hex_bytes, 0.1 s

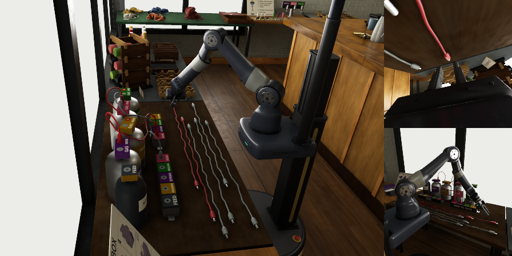R -58 815 1764, -10 72 68, -99 -1 -14, 28. Base. Camera 891, 3 49 87, 100 -6 0

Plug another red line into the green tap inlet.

80B8018207F97EE7FABE9800800800
